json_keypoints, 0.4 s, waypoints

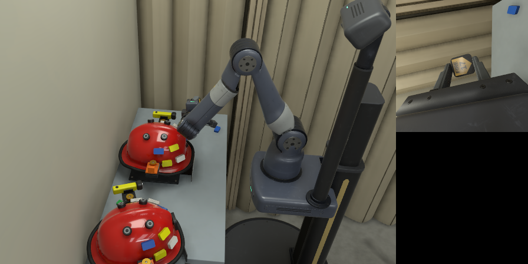R 414 -185 223, -7 -98 -19, -13 20 -97, 47. Base. Camera 362 1166 1125, 2 -79 -61, -100 -7 5
{"arm": {"points": [422.9, -67.1, 246.0, 418.7, -191.3, 255.7, 410.2, -178.0, 190.7]}, "base": [0.0, 0.0, 0.000]}

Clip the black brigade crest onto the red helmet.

{"arm": {"points": [373.9, -12.9, 209.9, 415.8, -126.0, 235.6, 409.8, -126.8, 178.9]}, "base": [0.0, 0.0, 0.001]}
